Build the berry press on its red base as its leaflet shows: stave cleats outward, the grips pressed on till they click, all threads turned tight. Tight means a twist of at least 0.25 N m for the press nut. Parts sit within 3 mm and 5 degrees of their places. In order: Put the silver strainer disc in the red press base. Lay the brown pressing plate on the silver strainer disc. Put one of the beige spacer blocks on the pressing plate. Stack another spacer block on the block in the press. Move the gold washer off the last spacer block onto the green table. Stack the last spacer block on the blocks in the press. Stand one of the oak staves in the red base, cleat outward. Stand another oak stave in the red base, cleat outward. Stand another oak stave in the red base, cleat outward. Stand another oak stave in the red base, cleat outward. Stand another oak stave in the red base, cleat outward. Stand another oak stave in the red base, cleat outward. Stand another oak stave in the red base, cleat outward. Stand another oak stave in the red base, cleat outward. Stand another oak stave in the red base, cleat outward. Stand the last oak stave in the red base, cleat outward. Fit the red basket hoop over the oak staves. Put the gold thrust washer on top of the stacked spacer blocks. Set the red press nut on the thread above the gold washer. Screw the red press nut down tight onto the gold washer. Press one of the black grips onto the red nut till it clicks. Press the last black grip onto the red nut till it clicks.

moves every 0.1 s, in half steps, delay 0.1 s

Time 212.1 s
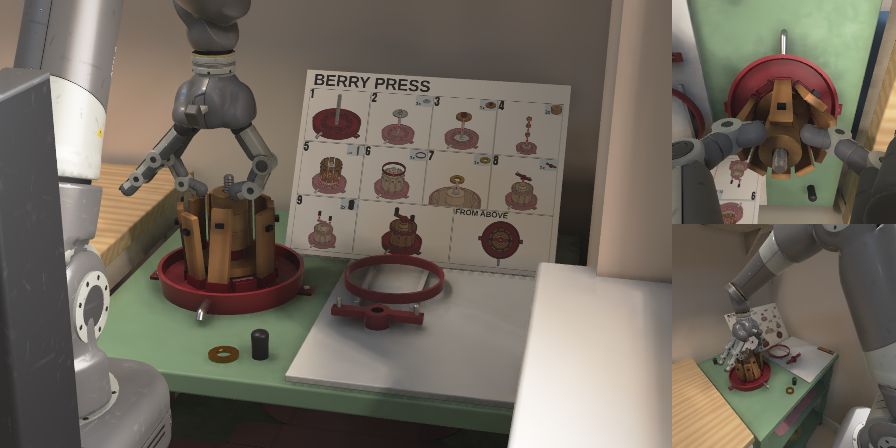C522 R458639618500600495403501525033t500471658i530624658m500527660r470625657e436533533

hold
R500498500500500500500
hold
R501500498
R501502498t500503500i500501499m500496500
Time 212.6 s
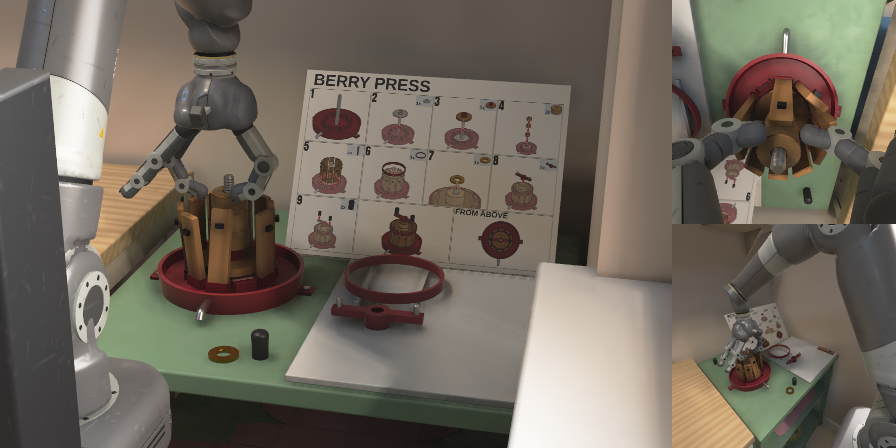C522 R458639618500600495403501525033t500471658i530624658m500527660r470625657e436533533

R503510499499502502500t500504500m500495500
R504518498501502503500t500504500
R503518499t500504499m500495500
R501512498m500495500
Rt500503500
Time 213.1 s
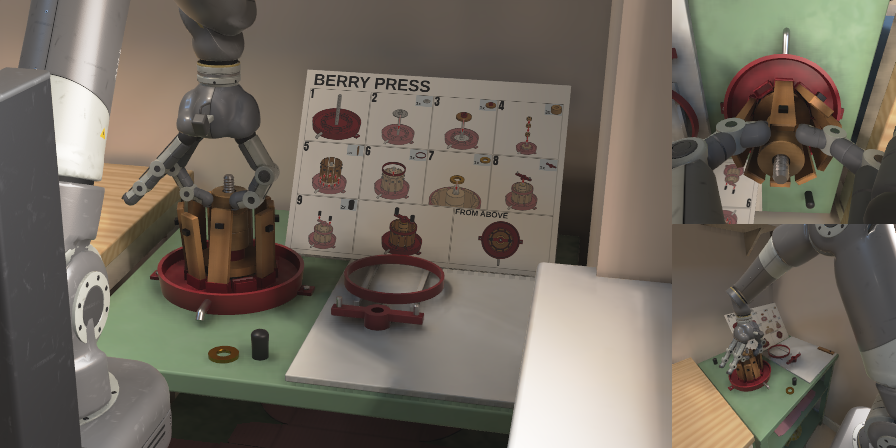C522 R458642618499600495403500525022t500475658i530623659m500521660r470625657e437533534

R500504500t500499500m500499500
Rt500500499i500501499m500498499r500498502
Ri500497502r500494505
Rt500502499i500496504m500497499r500493506
Ri500496503m500497499r500494505
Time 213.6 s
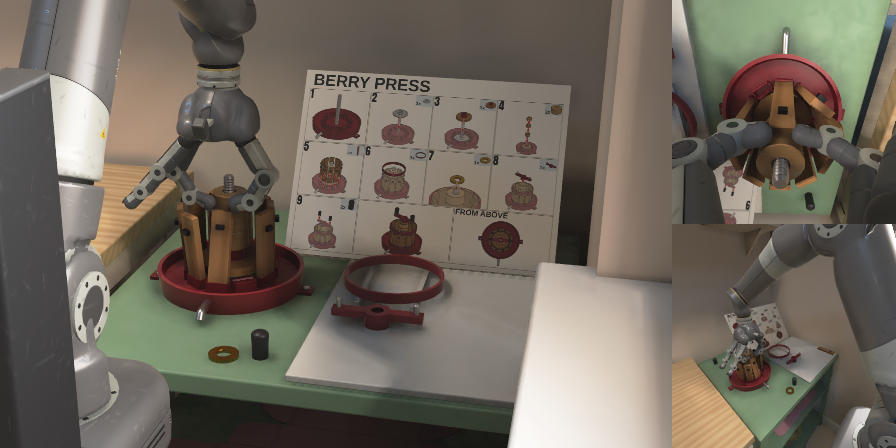C522 R458643618499600495403500525019t500476657i530619662m500518659r470621660e437534534

Ri500498501r500493505
Ri500497502m500498500r500494504
Rt500501500i500495504r500495504
Ri500494504m500498500r500495504
R499500497503500499500t500502500i500496502r500496503
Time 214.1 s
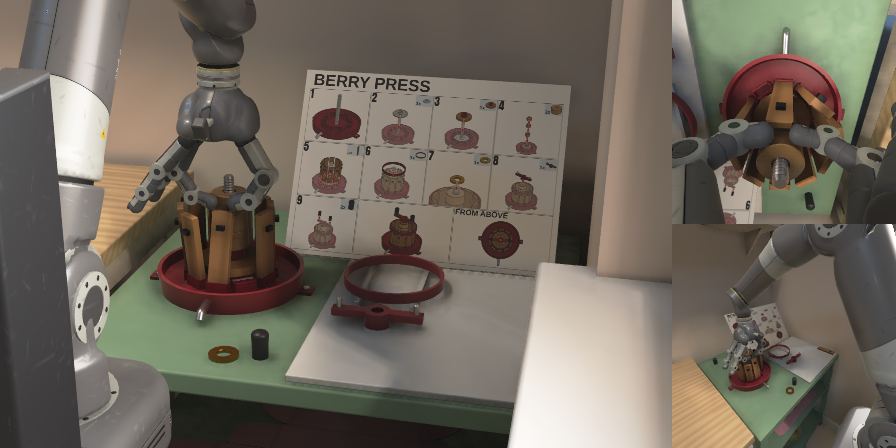C522 R458643618499600495403500525014t500478657i530613666m500515658r470613667e437533534

R499500495505500499500r500500499
R498498492508500498500i500498501m500498500r500501499
R499498490511500497500r500499500
R498500487513500498500t500502500r500497502
R497498486514500497500m500499500
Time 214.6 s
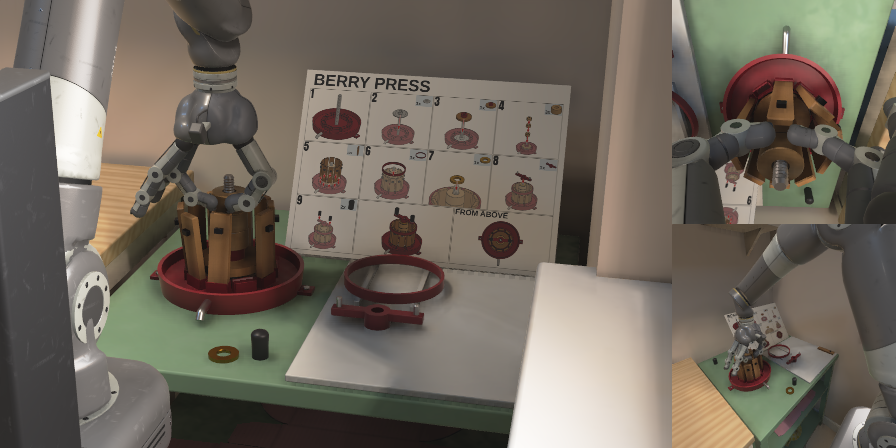C522 R458643616501600502403500525011t500479657i530608669m500513658r470610668e435530527

R495500485514500497500t500503501i500516488m500499502r500516488
R495500485514500497500t500505501m500497502
R497502486512500496500t500505501m500497501
R497504489511500497500t500505500i500505496m500495500
R498504492508500498500t500505500r500501499
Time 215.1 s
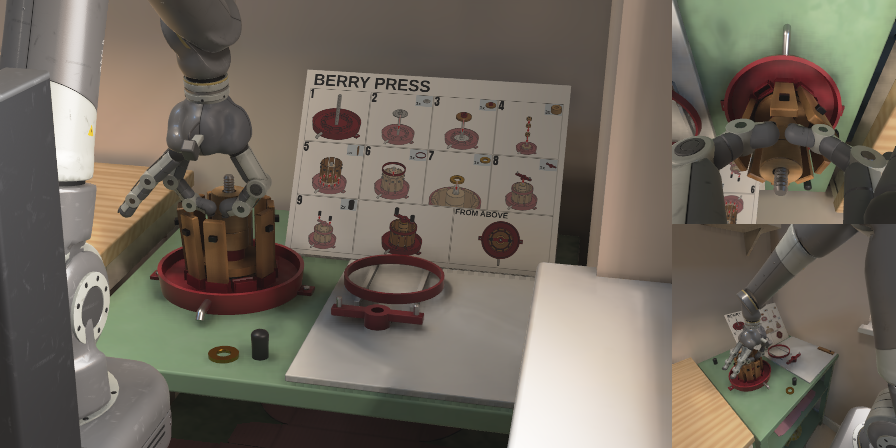C522 R457643612504599514403500526003t500484658i530623658m500510660r470624657e432527518

Rt500504500
R498500499t500504500
Rt500500499i500499501m500498499
R499498497t500501499i500496504m500496498r500496504
R500492493503500499500i500494505r500494505
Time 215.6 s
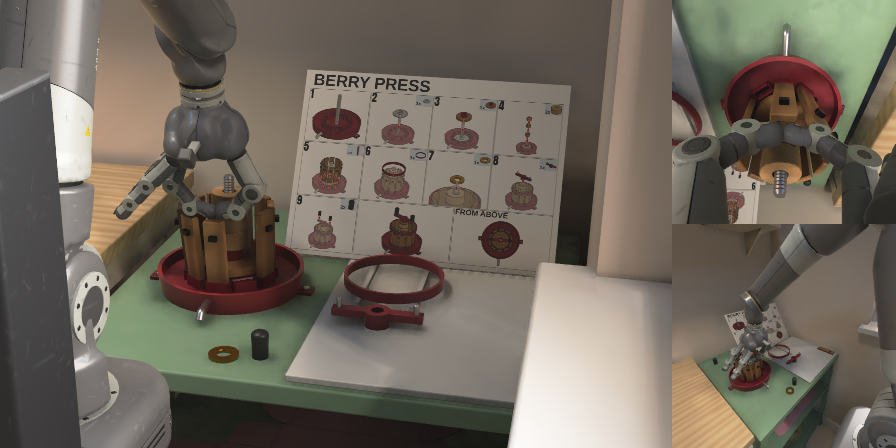C522 R457644612505598517403500526000t500488658i530625657m500508660r470624657e432526517

R496488484508500498500r500494505
R492492474514500497500i500497502r500496504
R489502468516500496500r500495503
R491514472511498497500r500498501
R495522481505498499500i500505496r500502499
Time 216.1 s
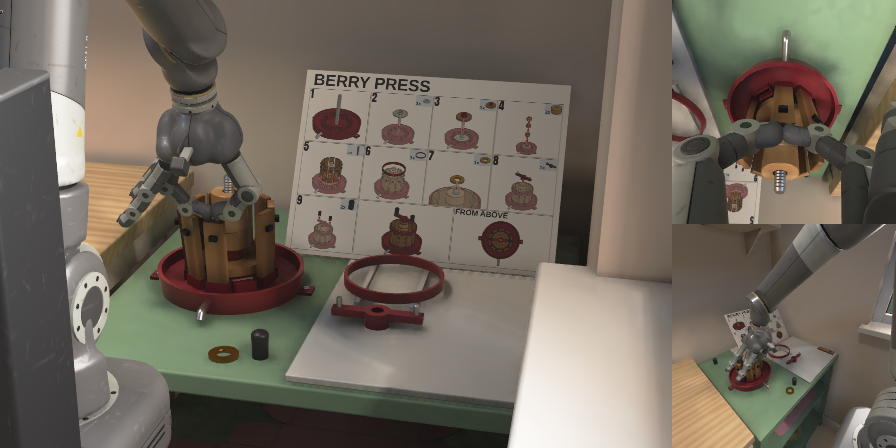C522 R455643606507596527403500526000t500488658i530613667m500507660r470614666e428523506

R499526495
R499522502
R501512505i500505496
R503502507t500500499m500498499
R503498507r500502498
